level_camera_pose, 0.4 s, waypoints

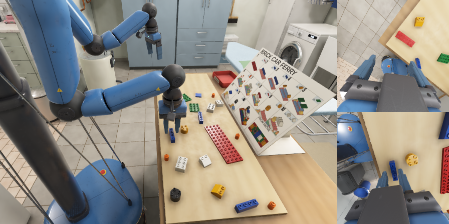R 22 476 511, 0 100 0, 99 0 12, 31. L -71 371 1027, 9 99 5, 57 -1 -82, 94. Base. Camera 531, 1 61 79, 100 -2 0
R505619378500600500599500512031 L482593507509599505557499418094 B500500500

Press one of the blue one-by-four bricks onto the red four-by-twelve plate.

R506620377500600500599500511031
